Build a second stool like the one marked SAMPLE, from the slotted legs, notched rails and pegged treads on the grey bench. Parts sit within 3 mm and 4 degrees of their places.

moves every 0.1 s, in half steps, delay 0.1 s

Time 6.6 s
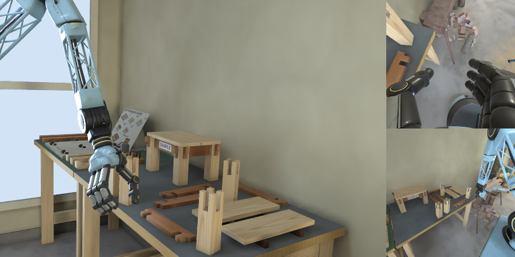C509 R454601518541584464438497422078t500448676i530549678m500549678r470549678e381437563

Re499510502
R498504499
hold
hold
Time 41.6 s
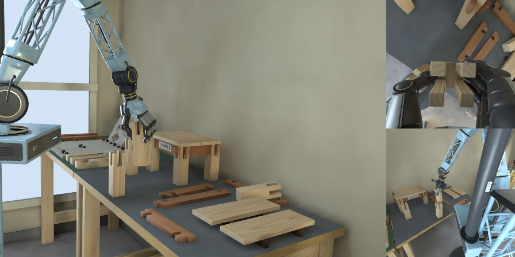C509 R444573660523595522595484472051t500462675i530536678m500536678r470536678e384418586

R414494612502462504500
R404504606505462507500
R395514596506462510500
R392520590507462511500
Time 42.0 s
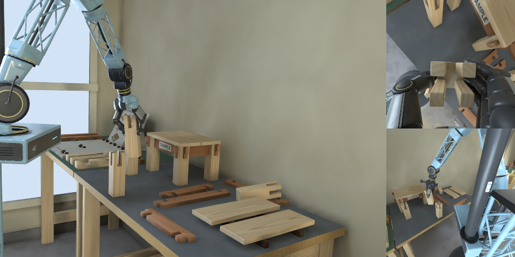C509 R428571683515595527599485498051t500462675i530536678m500536678r470536678e386420593

R387528582506462513500e553532533
R387534578506462513500e558538539
R389544574505462512500e561548550
R390556570505460512500e563558562
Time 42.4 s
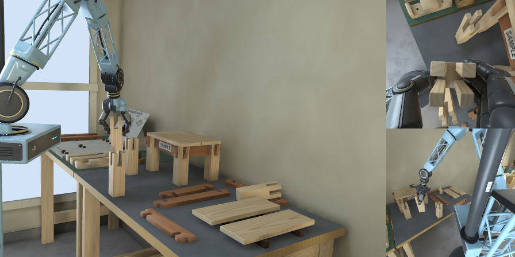C509 R406576700500595532597492523051t500462675i530536678m500536678r470536678e394426600

R396574564503462511500e562570576
R410590554501464510500e558578587
R436594539500472507500e545576582
R461588523501482505500e532566568
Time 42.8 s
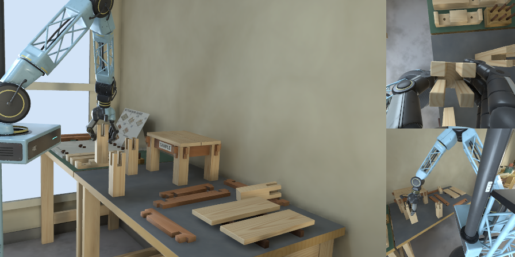C509 R385590713485594531588498548051t500462675i530536678m500536678r470536678e405439616

R482566508502492501500e519546546
R494546499e512528528
R499522497e504512514
Re500504504
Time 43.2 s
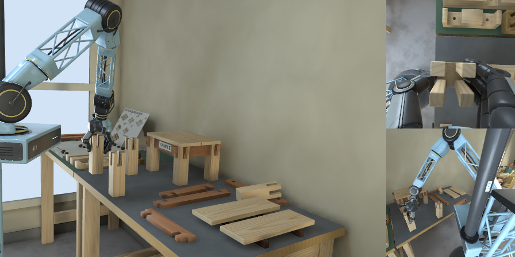C509 R380604717481594529583500556051t500462675i530536678m500536678r470536678e410449626

hold
hold
hold
R499506497
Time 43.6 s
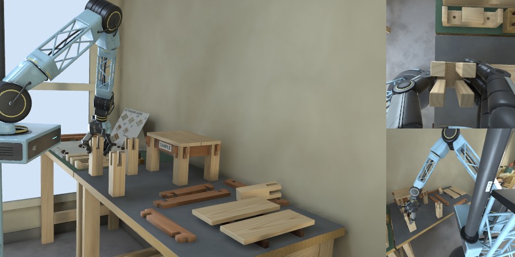C509 R380605717481594530583500555051t500462675i530536678m500536678r470536678e410449627

R495514497501500498500
R495518497
R496514500501500498500
R501510498
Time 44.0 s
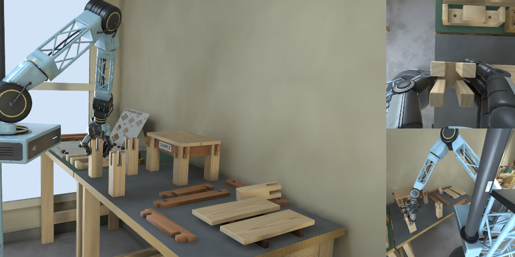C509 R379608717481594530583499555051t500462675i530536678m500536678r470536678e409450629

R499508497
hold
hold
hold
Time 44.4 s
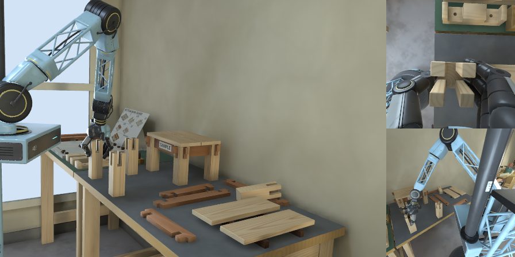C509 R379610716482594530583498555051t500462675i530536678m500536678r470536678e408451630

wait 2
R500500500t500514497i500492499m500492499r500492499
Rt500499500i500499500m500499500r500499500
Ri500501500m500501500r500501500
hold
Rt500500499i500501500m500501500r500501500
Ri500501500m500501500r500501500
Rt500496500i500505500m500505500r500505500
Rt500491501i500509500m500509500r500509500
Rt500487501i500511500m500511500r500511500
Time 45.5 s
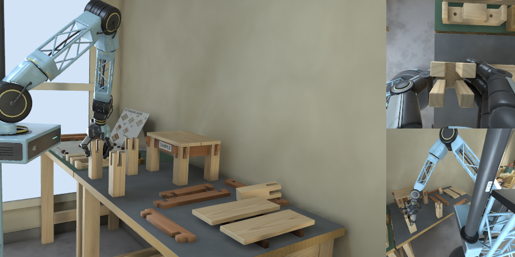C509 R379610716482594530583498555059t500458675i530541678m500541678r470540678e408451630

Rt500490501
Rt500495500
hold
R501490498
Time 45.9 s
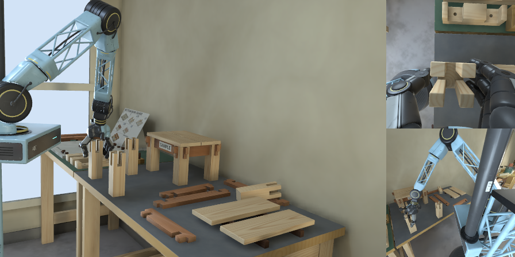C509 R379610716482594530583498555078t500448676i530550678m500550678r470550678e408451630

R501474498
R500450500
R500426500
R513406494500504500500
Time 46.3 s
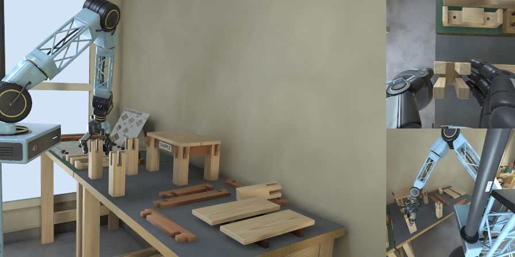C509 R379603716482594530584498555078t500448676i530550678m500550678r470550678e408448627

R532398481496510502500
R558406464494520503500
R584424447490530506500
R602440437488536505500
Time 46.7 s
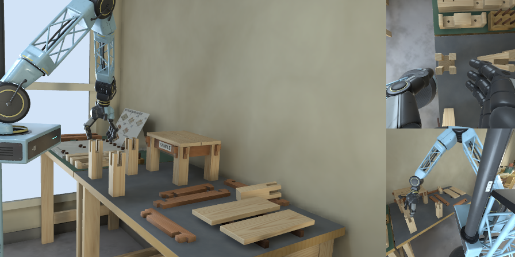C509 R389583710485594529590501544079t500448676i530550678m500550678r470550678e406435609

R609448432487540506500
R610452430487540506500
R610456427487542506500
R611460426488542505500
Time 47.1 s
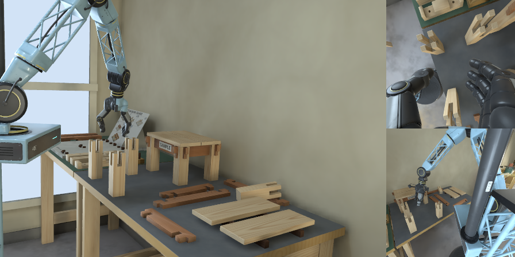C509 R408574698488596526598507521079t500448676i530550678m500550678r470550678e404430598

R612464424488542505500e492482449
R613468422487542506500
R613474422487542506500
R613478422490542506500
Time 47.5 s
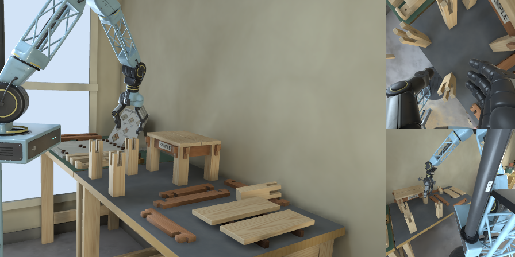C509 R430567683491597521599511491079t500448676i530550678m500550678r470550678e403426587

R611482421490544506500
R613486418490544506500
R613490418490542506500
R610496418490540506500
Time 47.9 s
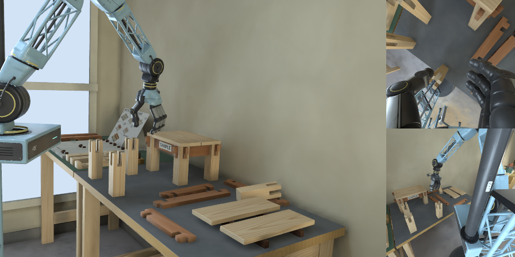C509 R452563667492598517591514461079t500448676i530550678m500550678r470550678e403425581

R611500417490542506500
R609504416490542506500e537520484
R611508417491540504500
R609514416491538504500
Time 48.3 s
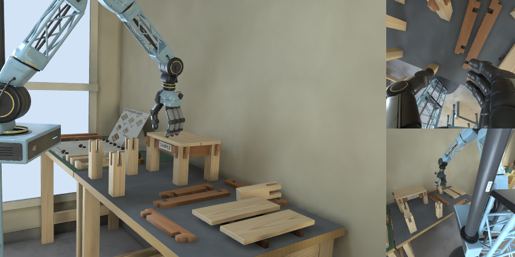C509 R474563651492599513576515436079t500448676i530550678m500550678r470550678e409428578

R608518417491538504500
R607520419493538505500
R607522419493536505500
R600524424494532503500
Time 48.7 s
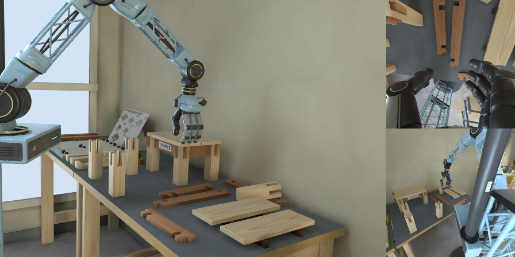C509 R496566634491599510556513418079t500448676i530550678m500550678r470550678e419434576

R583524437495526501500
R561520455496520500500e536530491
R540512470496514500500
R524506482
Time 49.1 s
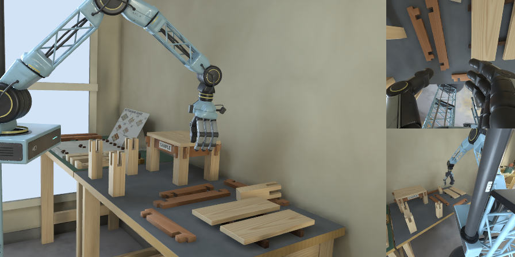C509 R512571623491599508540512409079t500448676i530550678m500550678r470550678e428442574

R508502493
R501500498500500500500
hold
R500500500
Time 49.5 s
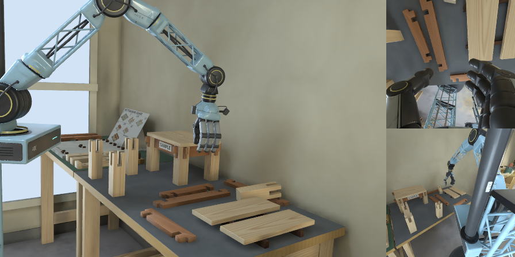C509 R514571621491599508539511408079t500448676i530550678m500550678r470550678e430443574

hold
hold
R499500502
hold
hold
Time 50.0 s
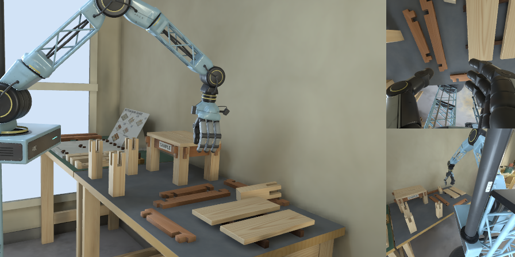C509 R514571621491599508539511408079t500448676i530550678m500550678r470550678e430443574

hold
B501500501
B508500506
B521500516
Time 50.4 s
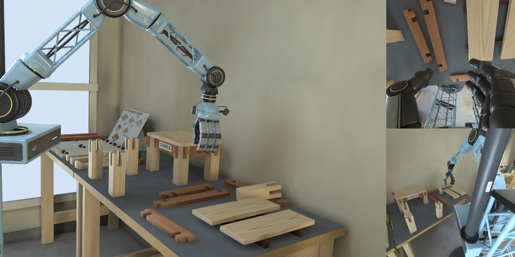C509 R514571621491599508539511408079t500448676i530550678m500550678r470550678e430443574

B537501532
R504504505 B550503549
R498502511 B559504558
B564505559
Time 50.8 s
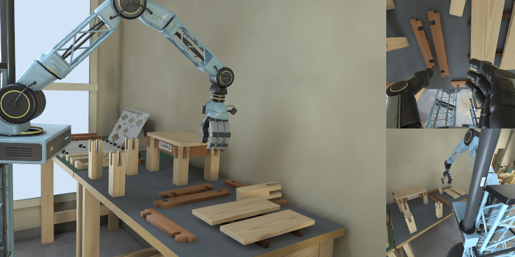C509 R524571636490599508545511411079t500448676i530550678m500550678r470550678e442443580

B564505557
B559505551
B550504543
B538503531
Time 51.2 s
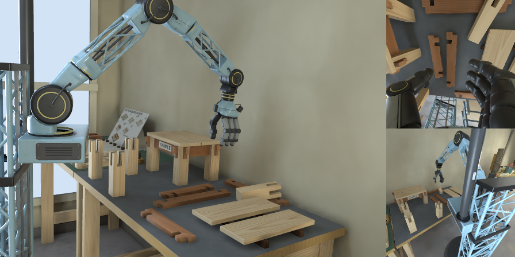C509 R536572668489599505558511419079t500448676i530550678m500550678r470550678e466443603

B523503517
R501498494
hold
hold
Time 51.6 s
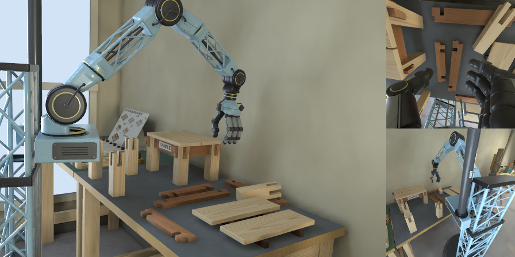C509 R539572675489599505561511421079t500448676i530550678m500550678r470550678e471444608

hold
hold
hold
hold
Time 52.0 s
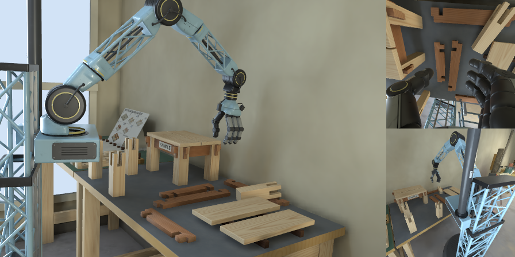C509 R539571674489599505561511421079t500448676i530550678m500550678r470550678e471443607

hold
hold
R513504494500504500500 B500500500
R528508488497508501500
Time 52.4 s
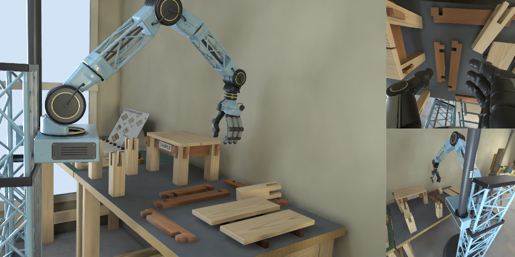C509 R539571674489599505560511421079t500448676i530550678m500550678r470550678e471443607

R551516481497512501500
R568522475496516502500
R586530467495522501500
R602538464495526501500
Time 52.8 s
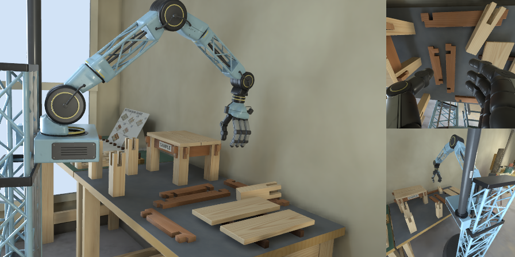C509 R550575670488599504553510415079t500448676i530550678m500550678r470550678e476448608

R605546466495526501500
R603554465495524501500
R598564467495522501500
R588572472496520500500
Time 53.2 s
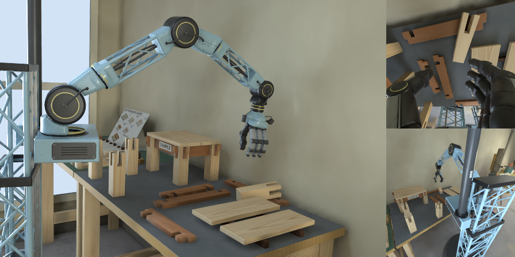C509 R571584663487599502537507407079t500448676i530550678m500550678r470550678e488463610

R565574480496514500500
R540568486497510498500
R520552493e521540500
R508534498
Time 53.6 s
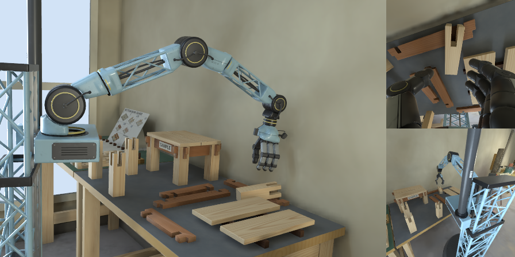C509 R583598659486599500528504404079t500448676i530550678m500550678r470550678e498481613

R501516498
hold
R499498502
hold
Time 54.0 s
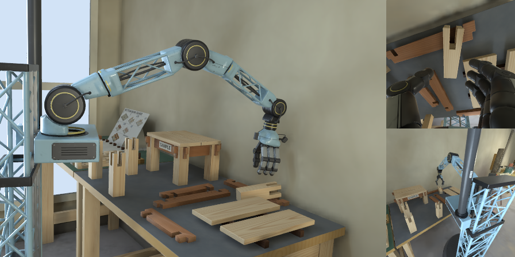C509 R583601659487599501528504404079t500448676i530550678m500550678r470550678e499484612

hold
R499512502t500504500i500497500m500497500r500497500
R499526502t500503500i500498500m500498500r500498500
R499550502t500512499i500494499m500494499r500494499
R500568500t500502500i500498500m500498500r500498500
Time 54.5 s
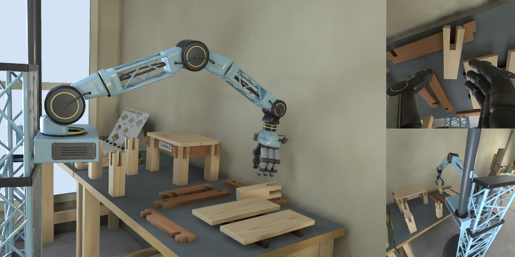C509 R583604659487599501528504404075t500450676i530549678m500549678r470548678e499485613

R498580499t500506500i500496500m500496500r500496500
R500578500t500497500i500500501m500500501r500500501
R500566500
R500550500t500497500i500501500m500501500r500501500
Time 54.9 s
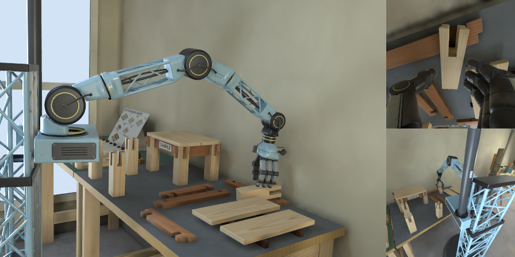C509 R583618660487599500528504404066t500455676i530545678m500545678r470545678e502493614

R500532500
R498520499
hold
R500502500
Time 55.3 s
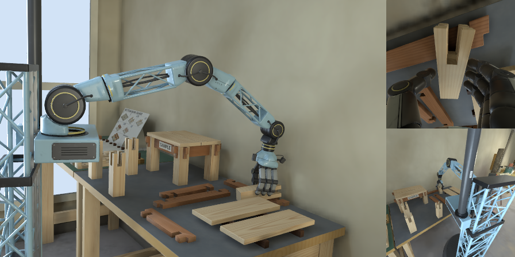C509 R583626660487599501528504404070t500453676i530546678m500546678r470546678e504498615

hold
hold
Rt500503500i500496500m500496500r500496500
Rt500507500i500493500m500493500r500493500
Rt500510500i500490500m500490500r500490500
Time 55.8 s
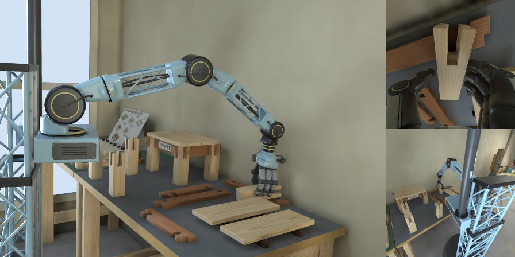C509 R583626660487599501528504404069t500453676i530545678m500545678r470545678e504498615

Rt500512500i500489500m500489500r500489500
Rt500503500i500498500m500498500r500498500
Rt500510498i500496499m500496499r500495499
Rt500521494i500490497m500490497r500490497
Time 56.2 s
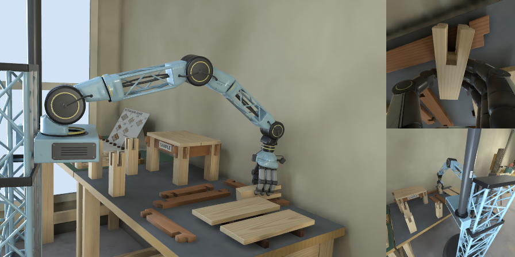C509 R583626660487599501528504404053t500461676i530537678m500537678r470537678e504498615

Rt500527491i500486496m500486496r500486496
R500490500
R500474500t500528492i500484497m500484497r500484497
R501448498
R499422497
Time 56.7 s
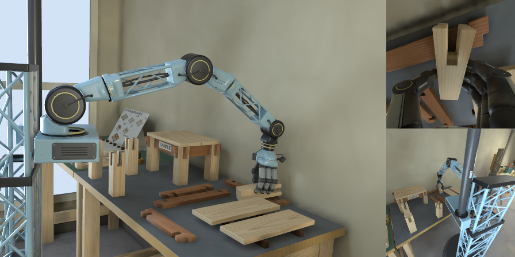C509 R583624660487599501528504404051t500462675i530537678m500537678r470537678e503497615

R491396495500498500500r500484496e477428484
R479376492499496497500e466404478
R461368487499494497500e460390461
R446374482500494496500e458386436
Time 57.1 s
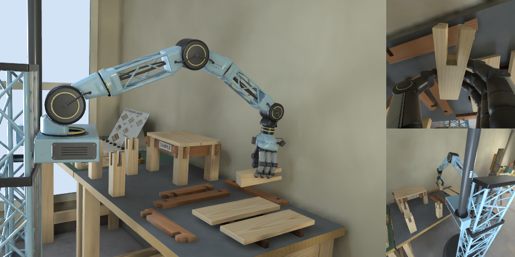C509 R581603658489599500529504405051t500462675i530536678m500536678r470536678e499483612

R434384478502492497500e456388421
R427392474503488495500e444388430
R418398473505486496500e430390445
R412404476506486494500e420394451
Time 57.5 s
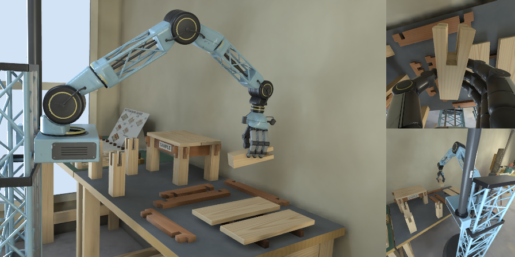C509 R568581654494600501536504407051t500462675i530536678m500536678r470536678e489460599

R408408474507486495500
R406414475509486496500
R401418475512484495500
R397422477513482494500
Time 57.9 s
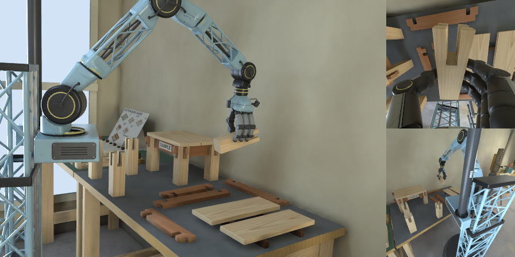C509 R550563649498600507545507411051t500462675i530536678m500536678r470536678e471439589

R395424478516482493500
R390432482519480495500
R389438484522478494500
R391446488525476494500
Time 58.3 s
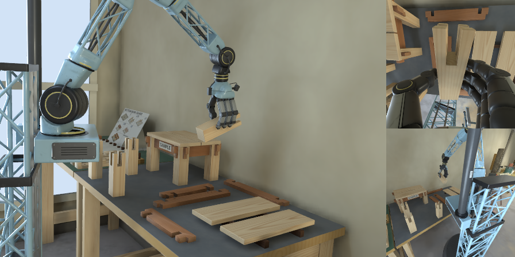C509 R528549645502598518557514419051t500462675i530536678m500536678r470536678e448423579

R397454493526474495500
R408468499528474496500
R420478502528476496500
R428486504527478497500
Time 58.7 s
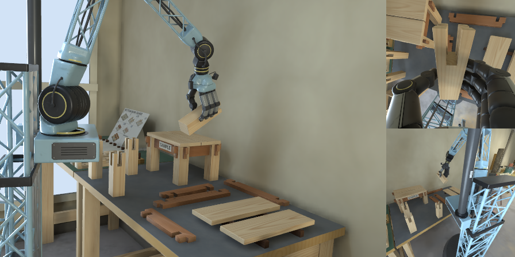C509 R509541645503593536571523433051t500462675i530536678m500536678r470536678e425413573

R433490507527478497500
R440498511527476497500
R445502514528476496500
R449508516530476497500
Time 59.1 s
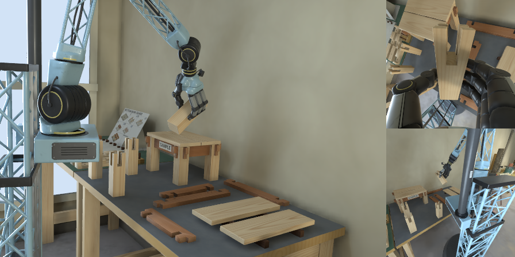C509 R494540647499584554582532452051t500462675i530536678m500536678r470536678e412411573

R452514518530476497500
R455520522531474495500e539508469
R457524526531474495500e557514457
R460528525531472495500e577522443
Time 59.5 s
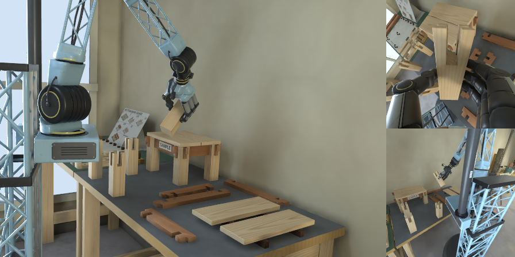C509 R485543651492574567589535471051t500462675i530536678m500536678r470536678e415411570

R463532527531472495500e596532435
R464538530530472492500e611542433
R466546534530472492500e624552447
R467554536533470491500e635562467
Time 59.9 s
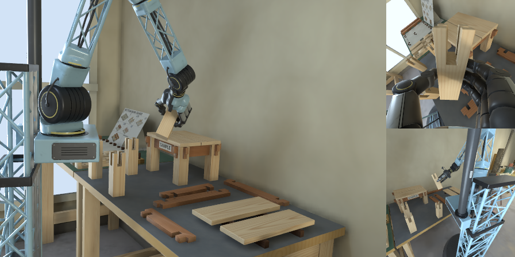C509 R478550657482560578594534496051t500462675i530536678m500536678r470536678e432417558

R472562539531470490500e639572491
R475568539529472489500e635578511
R476572537527472490500e629584529
R479578536527472490500e623590544
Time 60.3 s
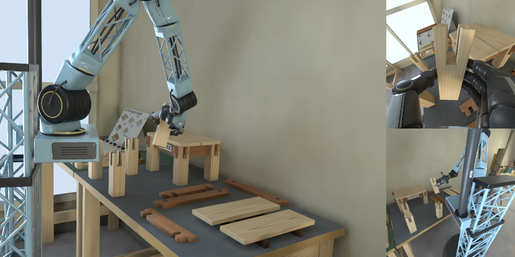C509 R472562665469544584594526522051t500462675i530536678m500536678r470536678e459430555

R481582537525474489500e615592558
R484586535522476490500e599590572
R485586530519480490500e583586583
R487590527517482491500e577590575
